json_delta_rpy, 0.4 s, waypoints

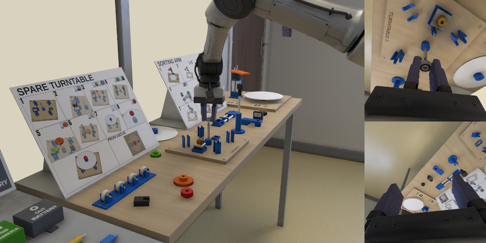R 532 101 1175, 0 0 -100, 0 100 0, 94. L 535 439 910, 0 0 -100, 57 82 0, 21. Base. Camera -443 905 1217, 90 -34 -29, -36 -93 -1

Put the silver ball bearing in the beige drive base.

{"right": {"position": {"x": 0.0, "y": -0.1, "z": 0.0}}, "left": {"position": {"x": 0.7, "y": -0.4, "z": -10.7}, "grip": 0.09}}
